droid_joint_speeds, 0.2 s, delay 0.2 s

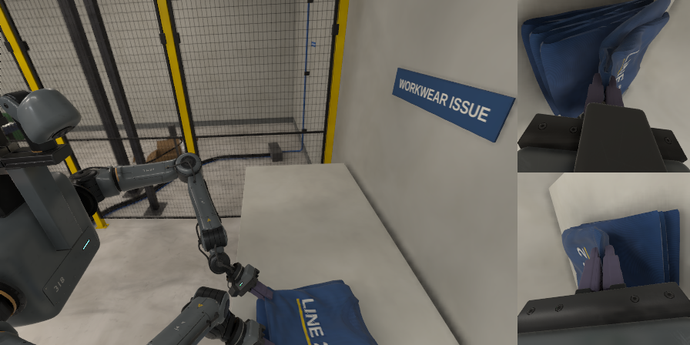R joints 91 25 -120 97 -57 -54 76, 618 -176 921, 76 -21 -62, -63 1 -78, 7. L joints 93 19 -126 96 -17 -41 -127, 619 6 921, 74 -29 -60, 63 0 78, 7. Torso joints 434. Base. Camera 570 -523 1713, 7 87 -49, 99 -10 -5

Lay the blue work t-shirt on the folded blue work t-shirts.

[-0.07, 0.01, 0.00, 0.04, -0.02, -0.06, 0.06, 0.95, -0.06, 0.01, -0.01, 0.04, 0.03, -0.03, 0.02, 0.96, 0.000, 0.000, 0.000, 0.00]
